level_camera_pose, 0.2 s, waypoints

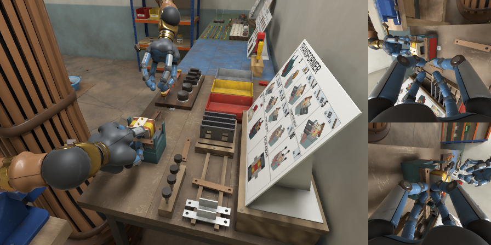R -159 437 527, 21 47 86, 76 -63 15, 18, tips 0 -19 178, 18 0 178, 0 19 178, -19 0 178. L -103 357 749, -17 71 -69, -57 50 65, 35, tips 0 28 179, 28 0 178, 0 -28 179, -27 0 179. Base. Camera 542, 0 58 82, 100 0 0
R460609382521547586576437515018t500500500i500500500m500500500r500500500 L474589437483571431443550565035t500500500i500500500m500500500r500500500 B500500500

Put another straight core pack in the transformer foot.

R460609382521547586576437515022t500498501i502500501m500502501r498500501 Lm500499500r500500499
